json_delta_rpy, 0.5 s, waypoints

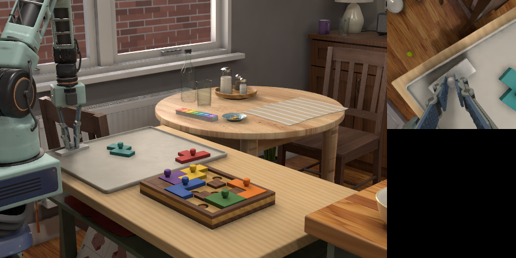R 362 344 38, -1 0 -100, 96 -27 0, 17. Base. Camera -434 -1195 578, 62 73 -29, 76 -65 -1

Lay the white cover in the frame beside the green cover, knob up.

{"arm": {"position": {"x": 0.2, "y": -13.4, "z": 10.7}, "rotation": {"roll": 0.0, "pitch": 0.0, "yaw": -1.8}, "grip": 0.08}, "base": {"forward": 0.2, "left": 0.0, "turn_left": 0.0}}
